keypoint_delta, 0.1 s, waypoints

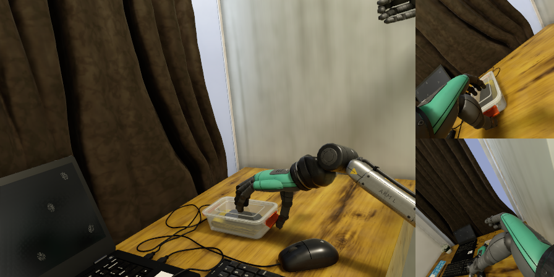R 441 -80 761, -76 31 -57, -63 -11 77, 96, tips 15 -12 123, 21 106 124, 4 106 125, -13 107 122, -28 104 102. L 79 327 708, -33 92 22, 75 40 -52, 75, tips 15 -2 125, 21 -91 125, 4 -94 125, -13 -86 122, -28 -86 109. Camera 368, -3 20 98, 99 13 0

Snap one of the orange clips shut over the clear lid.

R498500501500501500500501500 L489504508513496491528523480t500502500i500507501m500511501r500502500l500500500
